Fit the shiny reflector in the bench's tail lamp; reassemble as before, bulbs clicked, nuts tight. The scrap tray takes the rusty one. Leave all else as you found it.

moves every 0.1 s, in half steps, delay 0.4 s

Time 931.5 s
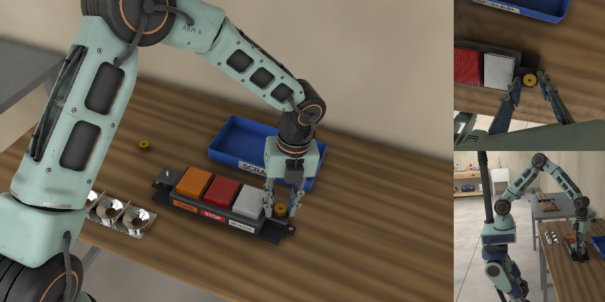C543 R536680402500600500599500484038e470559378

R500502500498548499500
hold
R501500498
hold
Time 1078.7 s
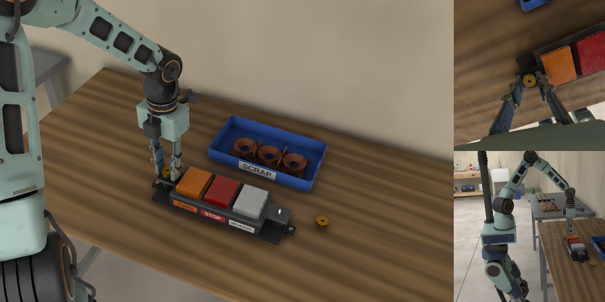C543 R471680429500600500586500450038e429554378

R502500501502384501500
R500500500501380502500
R500500500499382502500
R500500500500380500500
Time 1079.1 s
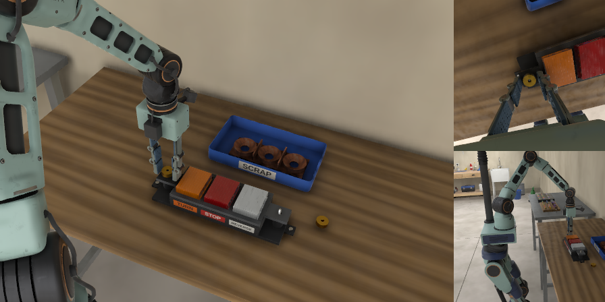C543 R471680429500600500593500464038e431554378

R500500500500382500500
R500500500500382500500
R500500500499382502500
R500500500499380502500
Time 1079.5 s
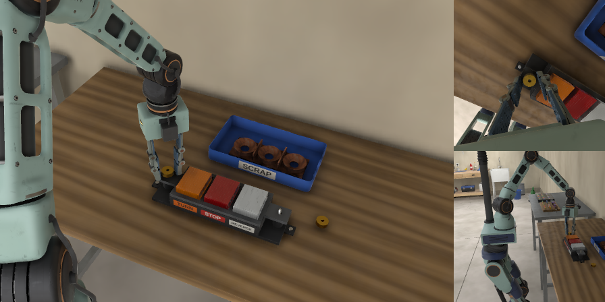C543 R472680429500600500582500558038e441550375

R500500500502380501500
R500500500502380501500
R500500500500382500500
R500500500500382500500
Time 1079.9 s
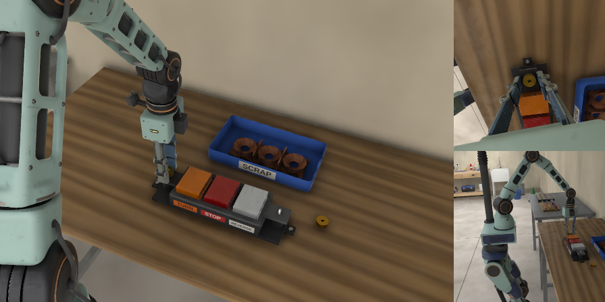C543 R472681429500600500507500600038e449549373

R500500500499380502500
R501500498499380502500
R500502500502382501500
R500500500502380501500
